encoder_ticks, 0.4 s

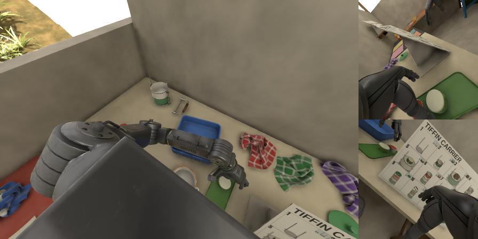R joints 27 117 -133 133 -87 -46 150, 59 -401 918, 0 0 -100, 100 0 0, 81, tips 13 -10 103, 18 89 104, 3 90 105, -11 90 102, -24 88 86. L joints 33 20 -72 118 40 -70 -2, 298 -90 913, 0 0 -100, -12 99 0, 81, tips 13 8 104, 20 -86 105, 5 -87 105, -8 -34 55, -18 -32 50. Torso joints 816. Base. Head 35 55. Camera 110 39 1475, 47 33 -82, 57 -82 0
2359,3380,533,3562,1053,1521,3750,81,13,-10,103,18,89,104,3,90,105,-11,90,102,-24,88,86,2421,2273,1229,3393,2505,1256,2027,81,13,8,104,20,-86,105,5,-87,105,-8,-34,55,-18,-32,50,816,0,0,2048,2446,2674

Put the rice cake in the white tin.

2359,3380,533,3562,1053,1521,3750,81,13,-10,103,18,89,104,3,90,105,-11,90,102,-24,88,86,2389,2280,1209,3336,2481,1326,1991,76,13,5,104,20,-83,105,5,-84,105,-8,-34,55,-18,-32,50,816,0,0,2048,2445,2674
